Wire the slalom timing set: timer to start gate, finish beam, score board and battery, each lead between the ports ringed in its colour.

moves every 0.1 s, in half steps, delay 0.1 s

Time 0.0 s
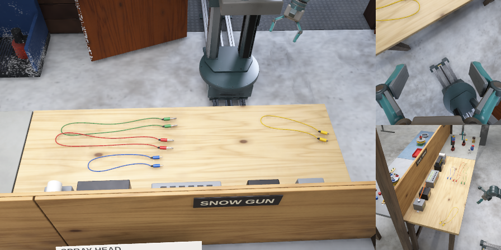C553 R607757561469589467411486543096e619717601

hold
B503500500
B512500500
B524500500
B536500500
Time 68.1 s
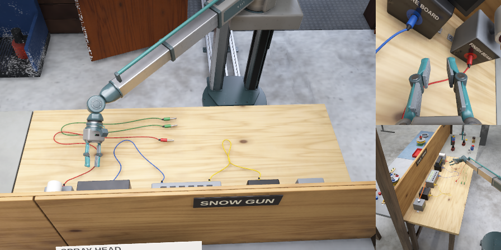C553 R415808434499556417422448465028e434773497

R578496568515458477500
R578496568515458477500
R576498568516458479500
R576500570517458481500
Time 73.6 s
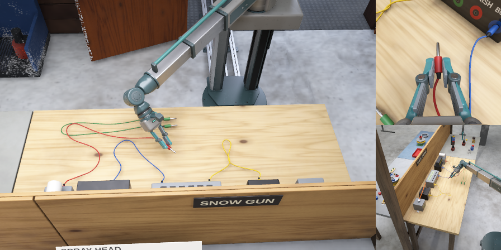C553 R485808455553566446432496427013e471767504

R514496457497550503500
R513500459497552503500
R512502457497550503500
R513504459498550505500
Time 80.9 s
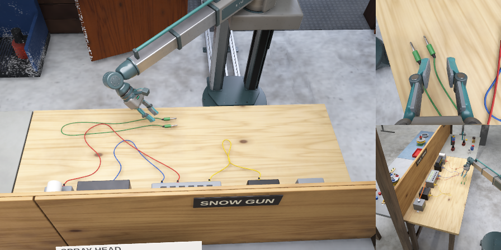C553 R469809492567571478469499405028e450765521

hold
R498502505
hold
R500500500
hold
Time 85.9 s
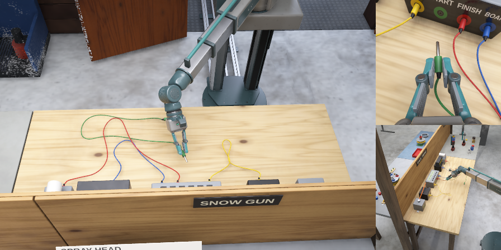C553 R502807447520568430406492466013e502764508

R522508449499546503500
R519506457499540503500
R516504467499530503500
R508502480499518503500
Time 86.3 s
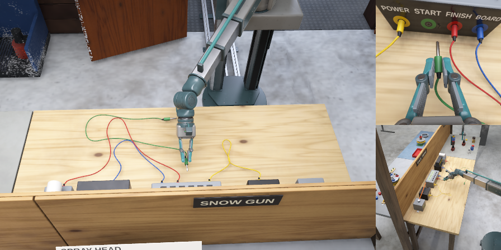C553 R505809439500568427401490490013e516766503

hold
hold
hold
hold
R510512488
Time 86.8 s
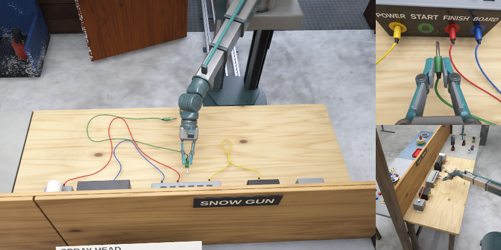C553 R506809437496568427401489496013e520766501

R521522475502502499500
R533536461
R536538453504502499500
R528532454502502499500
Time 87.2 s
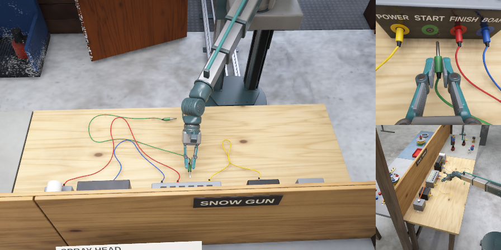C553 R509813433495568427401490496013e522768497

R519522459
R509510467
R503504473
R501500474
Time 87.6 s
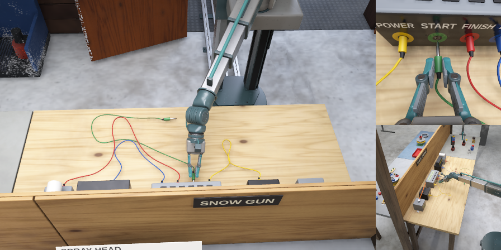C553 R512816427495569428401490497013e525772490

R501500474
R502500471
R502500470
R503500467
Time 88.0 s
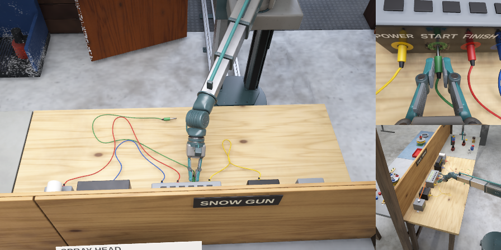C553 R513816422495569428401490497013e525772486

R502500463500500500500
R502500463
R501500461
R502500470
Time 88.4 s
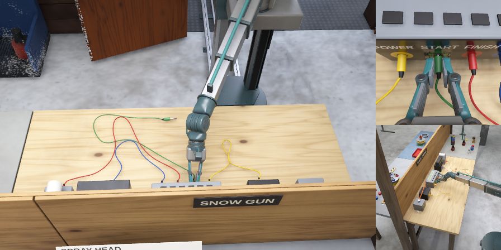C553 R513816418495570429401490497013e525772481

R501500478
R500500487
R499500496
R499500498
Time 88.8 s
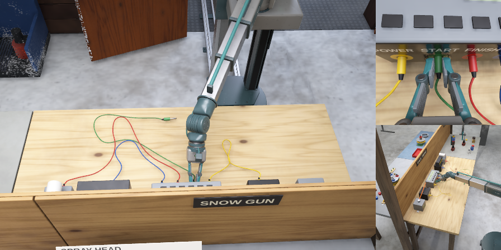C553 R513816417495571429401490497013e525771480

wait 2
R500500500
R501500502
hold
R501500504
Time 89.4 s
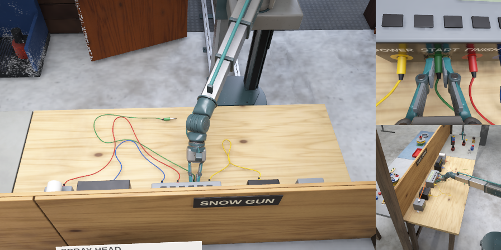C553 R513816417495570428401490497013e525772481

hold
hold
R501500502
R500500500500500500515
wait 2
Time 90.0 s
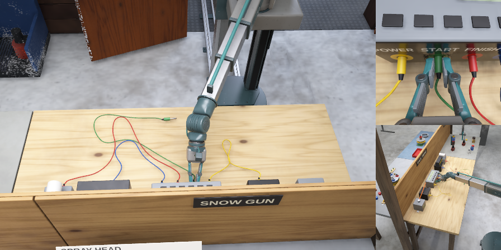C553 R513816417495569428401490497013e525772481

hold
hold
hold
R502482510
R500466523500498500500
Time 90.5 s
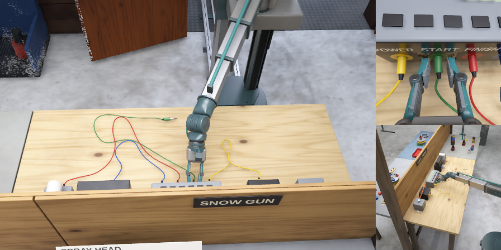C553 R513816417495569428401490497028e525772481

R490456548500490500500
R474460571501478497500
R459472591501466497500
R448482604501456496500
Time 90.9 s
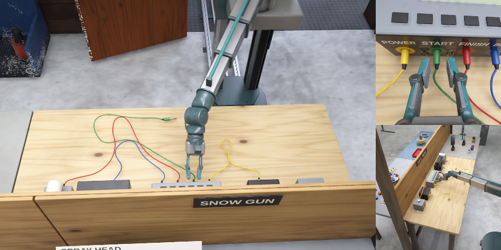C553 R512811424498569428401490492028e523767487

R442490610501452496500
R438494612502450495500
R436496612503450497500
R437496614503450497500
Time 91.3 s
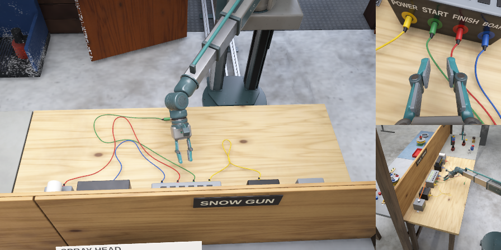C553 R503808441518570431406492468028e505765502

R437496614503450497500
R437498614503450497500
R437500614503450497500
R437502614503450497500
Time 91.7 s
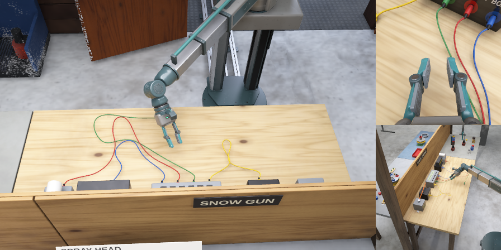C553 R492807460538570439418494443028e487764514

R437502614504450499500
R437504614506450498500
R435506615506450498500
R435506615506450498500
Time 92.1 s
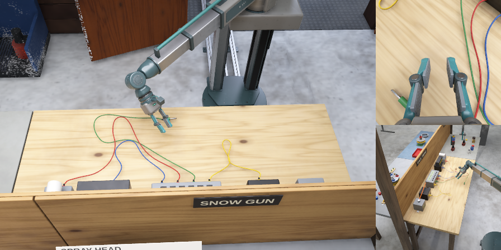C553 R482808479554570453437496422028e469764523

R436506612506450498500
R441506606506452500500
R449506589506460500500
R460506567504470501500
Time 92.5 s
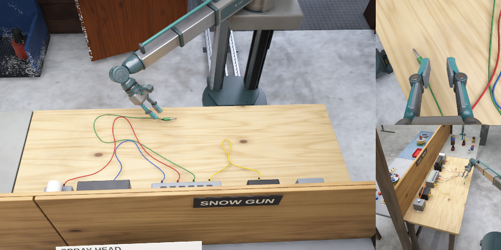C553 R472808498565570471461498408028e454765529

R476504539
hold
R496502506
hold
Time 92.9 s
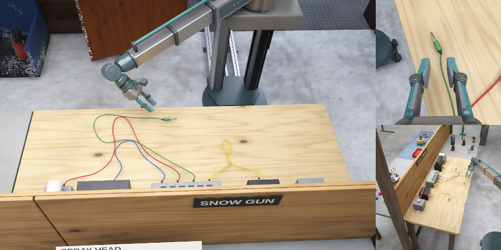C553 R467809506568571481473500404028e448765532

hold
hold
R511506496500492500500
R523514492500482500500
R536524487500472500500
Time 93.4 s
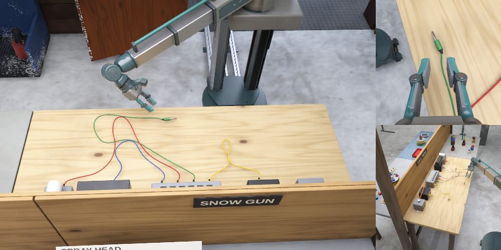C553 R467809506568571482474500403028e448765532

R543530484500468500500
R549532482500464500500
R551534484500464500500
R549538482500464500500
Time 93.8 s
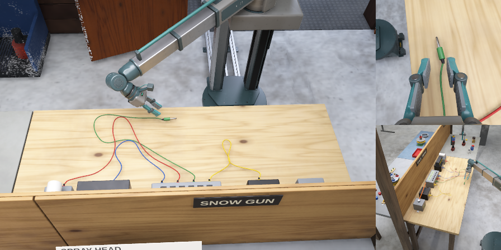C553 R474814504570571495494500400028e452769524

R542542487500468500500
R530546489500478500500
R517546494500488500500
R508532497500494500500
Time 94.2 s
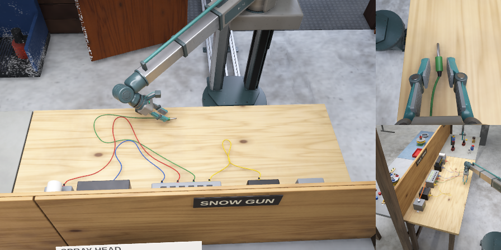C553 R481821502570571507510500401028e458775515

hold
hold
R500502500
R500502500500500500472
hold
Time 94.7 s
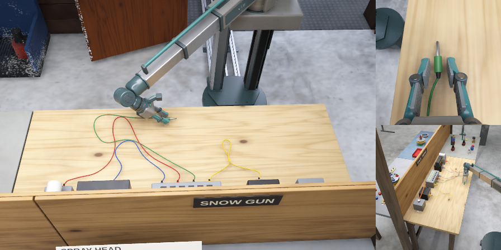C553 R482824501570571508512500401028e459779513

R500500500
hold
hold
hold
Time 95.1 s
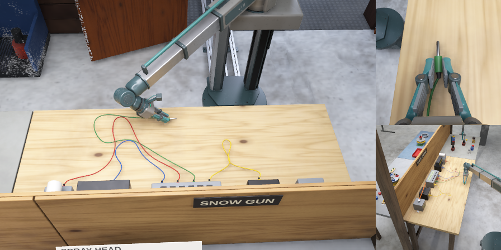C553 R482824501570571508512500401013e459779513

hold
hold
R502478499498502501500
R508456497496502501500
R526446489484508502500
